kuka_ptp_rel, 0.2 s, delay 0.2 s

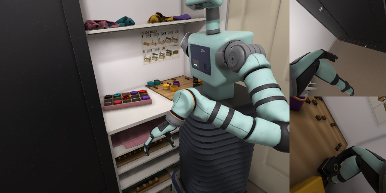R joints -55 7 69 86 74 -50 -8, -253 -645 47, -20 -6 -98, 29 -96 0, 44, tips 12 9 105, 18 65 106, 3 66 106. L joints 10 55 -7 130 68 -98 69, 416 310 163, 0 0 -100, -100 0 0, 81, tips 13 10 103, 18 -89 104, 3 -90 105. Torso joints 269. Base. Camera 554 799 590, -18 -90 -40, -97 24 -9

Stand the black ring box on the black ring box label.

R: GRIP(25.9)
R: SET_thumb({thumb_x 0.2, thumb_y 2.9, thumb_z -0.7})
R: SET_index({index_x 0.1, index_y -3.2, index_z -0.8})
R: SET_middle({middle_x 0.0, middle_y -2.2, middle_z -0.7})
